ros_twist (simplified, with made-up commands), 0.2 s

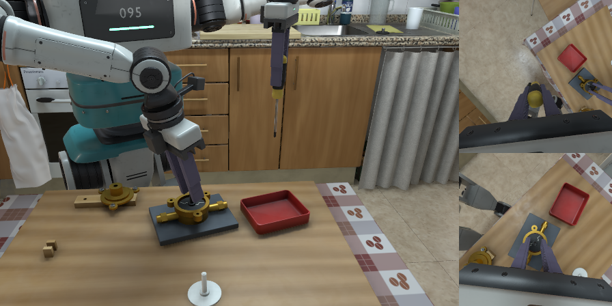R 424 5 86, -5 25 -97, 98 18 0, 28. L 325 278 251, 0 0 -100, 64 -77 0, 28. Base. Camera 1007 -244 484, -77 45 -45, 50 87 0

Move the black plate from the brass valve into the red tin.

right_twist: {linear: {x: 0.005, y: 0.002, z: -0.004}, angular: {x: 0.00, y: 0.00, z: 0.00}}
right_gripper: {position: 0.007}
left_twist: {linear: {x: 0.000, y: 0.000, z: 0.000}, angular: {x: 0.00, y: 0.00, z: 0.00}}
left_gripper: {position: 0.000}
cmd_vel: {linear: {x: 0.000, y: 0.000}, angular: {z: 0.00}}
